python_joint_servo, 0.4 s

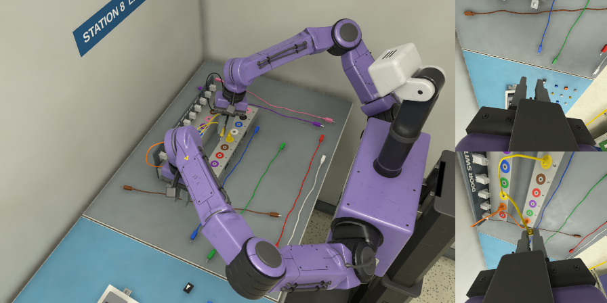R joints 133 28 60 92 -28 -78 135, 532 -57 214, 14 25 -96, -86 -45 -25, 11. L joints 137 42 57 94 -28 -111 -11, 519 238 232, 7 11 -99, -100 -2 -7, 21. Torso joints 700. Base. Camera 149 740 1149, 27 -59 -76, -91 -42 0
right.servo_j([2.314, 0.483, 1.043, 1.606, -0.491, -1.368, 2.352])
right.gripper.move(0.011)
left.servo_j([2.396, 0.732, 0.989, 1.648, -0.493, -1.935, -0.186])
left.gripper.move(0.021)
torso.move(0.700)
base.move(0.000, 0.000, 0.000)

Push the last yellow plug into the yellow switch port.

right.servo_j([2.266, 0.250, 1.053, 1.290, -0.558, -1.578, 2.203])
right.gripper.move(0.000)
left.servo_j([2.395, 0.733, 0.989, 1.649, -0.494, -1.934, -0.187])
